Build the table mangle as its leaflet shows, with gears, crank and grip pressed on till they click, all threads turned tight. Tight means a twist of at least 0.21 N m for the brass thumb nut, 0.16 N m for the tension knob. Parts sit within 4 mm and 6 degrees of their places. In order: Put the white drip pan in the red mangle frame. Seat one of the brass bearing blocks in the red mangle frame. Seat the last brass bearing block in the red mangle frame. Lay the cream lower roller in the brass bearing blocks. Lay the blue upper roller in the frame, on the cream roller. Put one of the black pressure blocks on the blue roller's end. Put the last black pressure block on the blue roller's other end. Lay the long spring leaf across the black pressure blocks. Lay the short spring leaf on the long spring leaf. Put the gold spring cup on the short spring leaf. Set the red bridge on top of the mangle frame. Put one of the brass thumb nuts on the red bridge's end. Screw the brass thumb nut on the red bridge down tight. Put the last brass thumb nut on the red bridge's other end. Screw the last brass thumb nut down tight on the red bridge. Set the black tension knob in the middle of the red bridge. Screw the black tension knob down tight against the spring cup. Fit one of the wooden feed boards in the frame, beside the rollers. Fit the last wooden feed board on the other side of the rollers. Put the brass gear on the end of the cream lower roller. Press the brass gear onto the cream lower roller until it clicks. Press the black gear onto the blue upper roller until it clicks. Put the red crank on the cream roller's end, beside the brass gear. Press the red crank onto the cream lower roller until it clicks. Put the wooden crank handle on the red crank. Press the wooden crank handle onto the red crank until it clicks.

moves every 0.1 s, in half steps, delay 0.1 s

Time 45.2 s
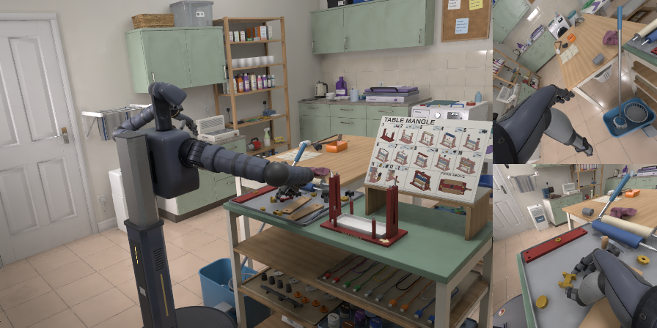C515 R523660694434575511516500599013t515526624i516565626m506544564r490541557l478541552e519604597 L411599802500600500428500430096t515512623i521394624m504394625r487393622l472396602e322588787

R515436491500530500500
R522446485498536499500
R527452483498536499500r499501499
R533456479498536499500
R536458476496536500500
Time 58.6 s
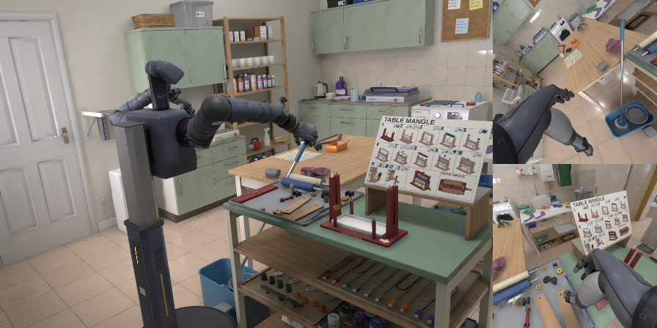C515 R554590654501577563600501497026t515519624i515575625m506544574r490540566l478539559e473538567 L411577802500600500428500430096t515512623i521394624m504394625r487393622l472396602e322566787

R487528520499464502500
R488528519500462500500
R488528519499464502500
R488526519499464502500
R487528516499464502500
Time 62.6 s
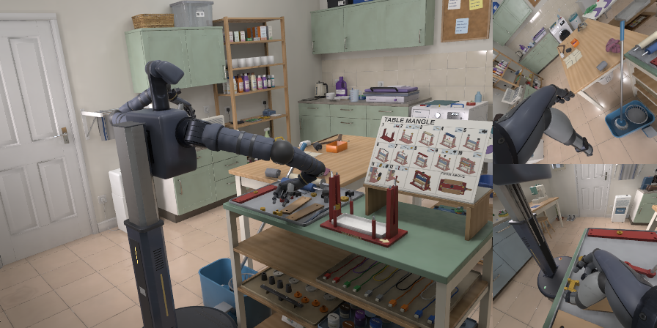C515 R524658668451574454432500573026t515519624i515575625m506544574r490540566l478539559e526589617 L411577801500600500428500430096t515512623i521394624m504394625r487393622l472396602e322566787

R498538506
R501534503
R499528502503500499500
R500520500
hold
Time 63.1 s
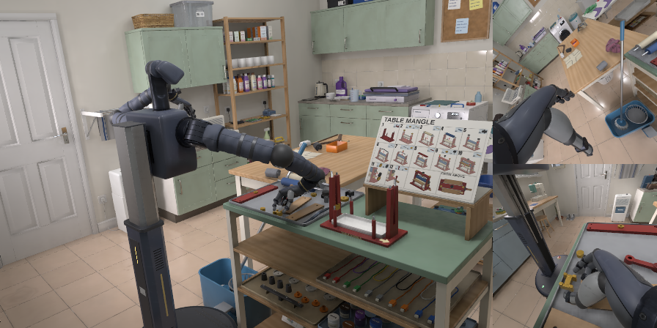C515 R524667669451575455432500573026t515519624i515575625m506544574r490540566l478539559e526593621 L411577802500600500428500430096t515512623i521394624m504394625r487393622l472396602e322566787

hold
hold
Rt500505500i500495500
hold
Rt499505500i500495500
Rt500504500i500495500
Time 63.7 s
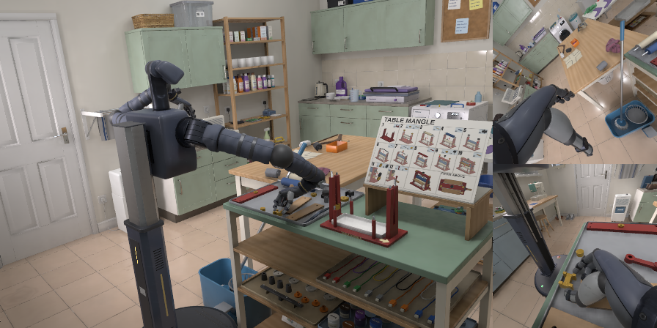C515 R524668669451575455432500573019t516523624i515571625m506544574r490540566l478539559e526594621 L411577802500600500428500430096t515512623i521394624m504394625r487393622l472396602e322566787

Rt500504500i500495500
Rt500504500i500495500
Rt500501500i500498500
Rt500509498i501491498m500500499r500500498l500500499
Rt501517495i502483495m500500497r500500497l501500497
Rt502521493i503479493
Rm500500497r500500497l501501497
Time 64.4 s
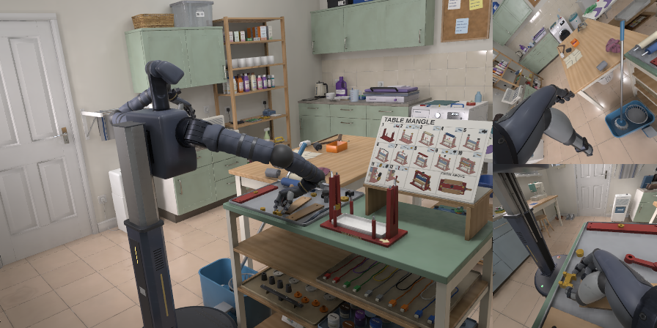C515 R524668669451575455432500573013t515527624i515567626m506544573r490540565l478539558e526594621 L411577802500600500428500430096t515512623i521394624m504394625r487393622l472396602e322566787

Rt502521493i503478492m500500497r500500497
Rm500500497l501501498
Ri503478493m500500497r500500497l500500498
hold
R500492500m500500497r500501497l500500498
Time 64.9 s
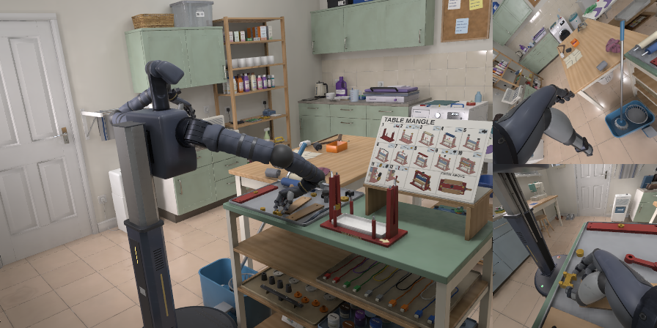C515 R524668669451575455432500573013t515527624i515566625m506544568r490540561l479540554e526594621 L411577802500600500428500430096t515512623i521394624m504394625r487393622l472396602e322566787

R500478500
R500458500m500500497r500501498l500501498e507474490
R500440500500498500500
R502438494501490498500
R506452487502476496500m500501499r500501499l500501499
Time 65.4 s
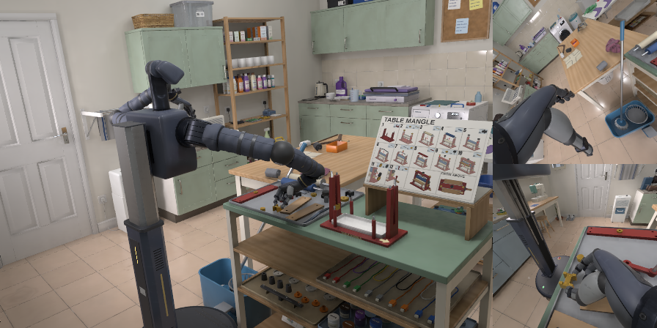C515 R524659669452575455432500573013t515528624i515567625m506544564r490541557l478541552e527589619 L411577802500600500428500430096t515512623i521394624m504394625r487393622l472396602e322566787

R511466481503468493500
R515474476505466489500
R517478470505466489500r499501499
R516482468506466487500
R516484468506466487500
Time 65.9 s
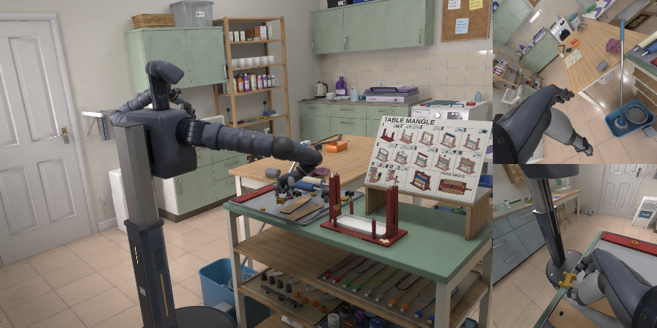C515 R528650663471580447415504552013t515528624i515567625m506545563r490542556l478542551e527584617 L411577802500600500428500430096t515512623i521394624m504394625r487393622l472396602e322566787

R516486468504466486500
R516486468504466486500
R516488468504466486500
R515488465502468486500
R514488467502468486500
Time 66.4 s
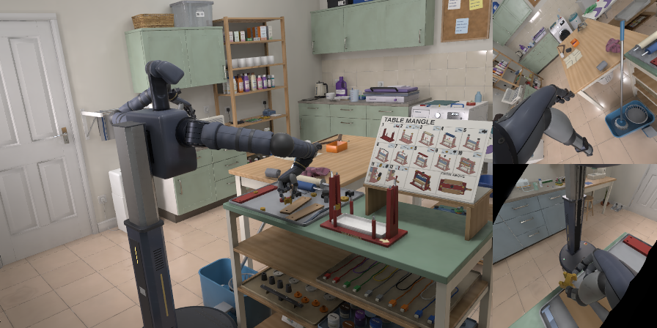C515 R534647654500584446404514523013t515528624i515567625m506545563r490543556l478542551e526580612 L411577802500600500428500430096t515512623i521394624m504394625r487393622l472396602e322566787

R514488467502466486500
R514490467502466486500
R514490467500468485500
R516490468500468485500
R516490468500468485500
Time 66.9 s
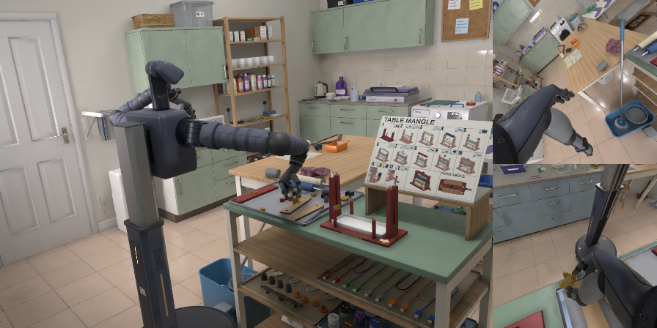C515 R539644645528583452404528493013t515528624i515567625m506545563r490543556l478542551e523577604 L411577802500600500428500430096t515512623i521394624m504394625r487393622l472396602e322566787

R514490467500468485500
R514492467498468484500
R514492467499468482500
R516492468499468482500
R517492466496468483500
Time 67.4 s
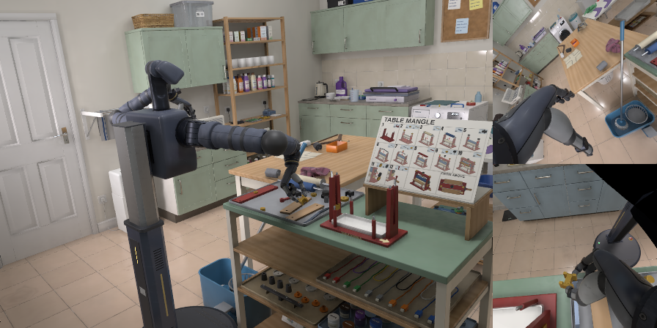C515 R544642637553577464416542465013t515528624i515567625m506545563r490543556l478542551e518574595 L411577802500600500428500430096t515512623i521394624m504394625r487393622l472396602e322566787

R517492466496468483500
R516490468497470481500
R516490468495470481500
R516490468495470481500
R516492468495468481500
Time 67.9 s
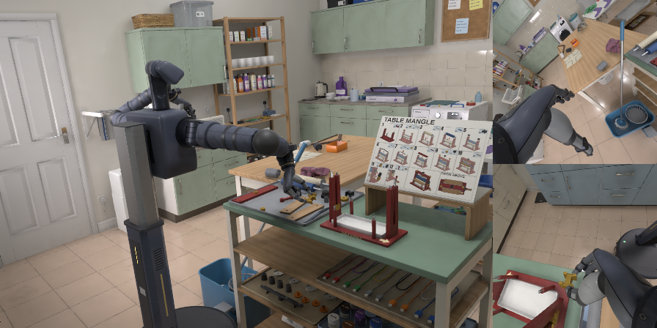C515 R550639628573565481438553442013t515528624i515567625m506545563r490543556l478542551e511571585 L411577802500600500428500430096t515512623i521394624m504394625r487393622l472396602e322566787

R519492467494468482500
R516492474496476485500
hold
hold
hold
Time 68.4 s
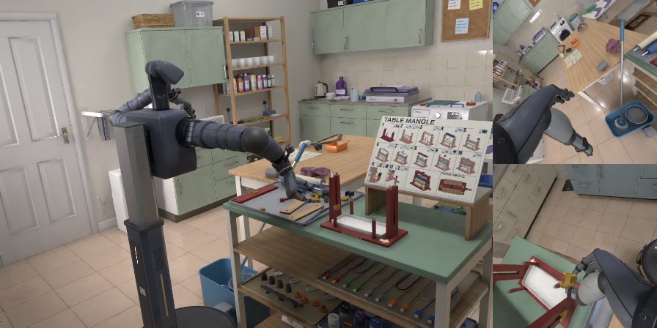C515 R554637622584554497461558428013t515528624i515567625m506545563r490543556l478542551e502567577 L411577801500600500428500430096t515512623i521394624m504394625r487393622l472396602e322566787

hold
R509496484497488492500e479498482
R517492470494474482500e458490467
R519488465493470480500
R519488467493470480500
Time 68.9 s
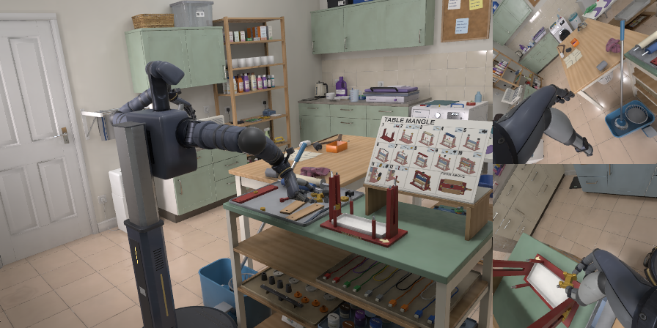C515 R557636620587549503471558424013t515528624i515567625m506545563r490543556l478542551e498567573 L411577802500600500428500430096t515512623i521394624m504394625r487393622l472396602e322566787

R522490468492470479500
R524488469491470481500
R525488467491470481500
R525486467491470481500
R526486465491472481500e461486483
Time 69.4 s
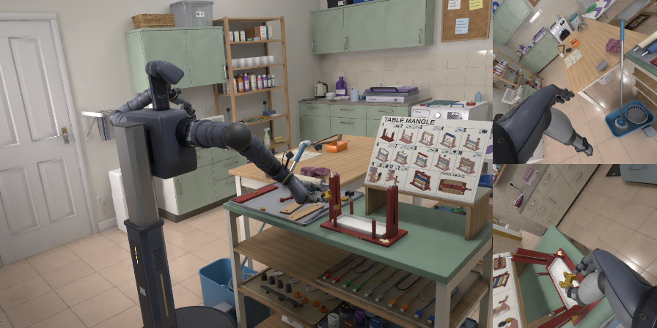C515 R563632612591533526504554416013t515528624i515567625m506545563r490543556l478542551e487560567 L411577802500600500428500430096t515512623i521394624m504394625r487393622l472396602e322566787

R528486466489472480500
R529486467489472480500t501520494i504477492
R531484468488472482500
R534482467486470481500
R536482467486470481500
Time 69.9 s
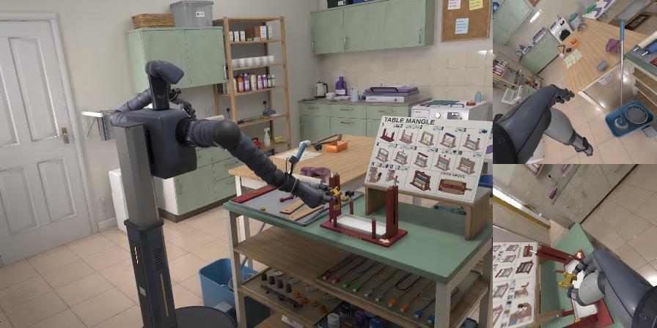C515 R571628604586521547535543417013t514528624i515567625m506545563r490543556l478542551e479557564 L411577802500600500428500430096t515512623i521394624m504394625r487393622l472396602e322566787

R538480466486472483500e482516492
R542478468485472485500e482520492
R546474470482472486500e486526492 Le500500500
R550472469479472489500e490530493
R552470470477474492500
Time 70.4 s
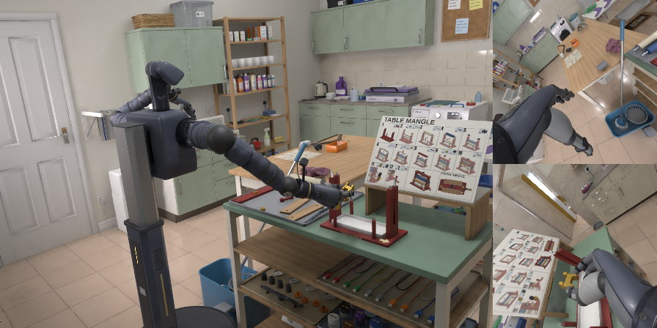C515 R582623597573516567563524426013t514528624i515567625m506545563r490543556l478542551e475561562 L411577801500600500428500430096t515512623i521394624m504394625r487393622l472396602e322566787

R556470472476478496500e512516503
R562468477473482502500e534490512
R567468481470486509500
R560472487472492514500
R550476491477498514500
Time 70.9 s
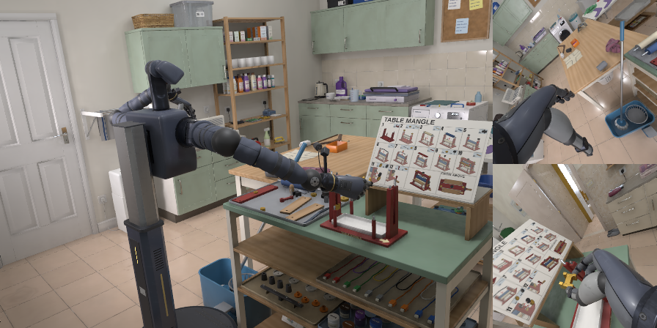C515 R597615590558533574577507436013t514528624i515566625m506545563r490543556l478542551e481562564 L411577801500600500428500430096t515512623i521394624m504394625r487393622l472396602e322566787

R542478494479502513500t504521494
R537482496481504514500
R531488498484506513500
R530490500484506511500
R529490499484508511500
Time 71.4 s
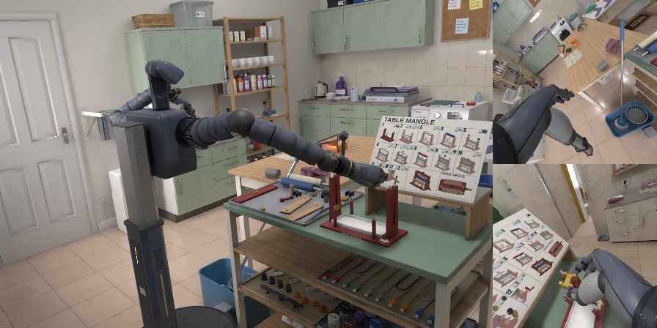C515 R608611588553554565575504434013t515527624i515566625m506545563r490543556l478542551e493550573 L411577801500600500428500430096t515512623i521394624m504394625r487393622l472396602e322566787

R527496503484510513500
R525496502484510513500
R524502504484510513500
R525516508484508511500
R523528508484506511500
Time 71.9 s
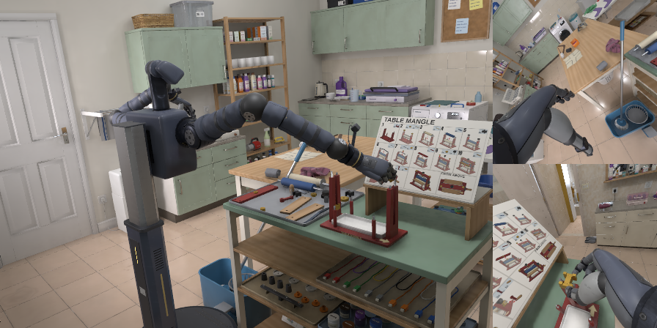C515 R616611588552569551569502428013t515527624i515566625m506545563r490543556l478542551e505539586 L411577801500600500428500430096t515512623i521394624m504394625r487393622l472396602e322566787

R514520502
hold
hold
hold
hold
